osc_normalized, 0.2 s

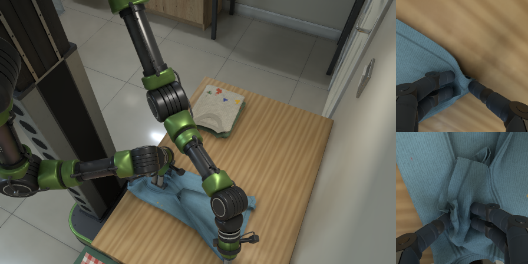R 299 -10 804, 0 0 -100, -3 -100 0, 20, tips 0 -18 145, 12 20 146, -12 19 147. L 587 -150 797, -2 3 -100, 47 -88 -3, 18, tips 0 17 143, 12 -18 145, -12 -19 145. Base. Camera 642 -437 1805, -26 53 -81, 90 44 -1

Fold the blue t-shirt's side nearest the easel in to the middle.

[0.000, 0.000, 0.000, 0.000, 0.000, 0.000, 0.68, 0.000, 0.000, 0.000, 0.000, 0.000, 0.000, 0.000, 0.000, 0.000, 0.001, 0.001, -0.004, 0.000, 0.000, 0.000, 0.72, 0.000, 0.023, 0.012, 0.000, -0.008, 0.012, 0.000, -0.008, 0.004, 0.000, 0.000, 0.000]
